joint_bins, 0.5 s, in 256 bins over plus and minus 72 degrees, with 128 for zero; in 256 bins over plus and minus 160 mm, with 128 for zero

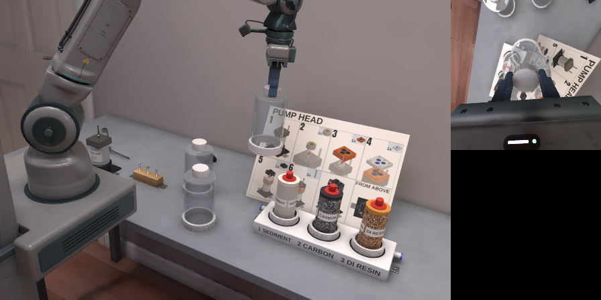R joints 49 25 16 84 -6 73 -150, 482 -326 1184, -1 2 -100, 89 46 0, 43. Torso joints 600. Base. Camera -473 -710 1497, 79 42 -44, 50 -87 6

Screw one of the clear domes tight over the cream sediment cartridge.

140 137 126 115 126 132 105 79 128 128 128 128
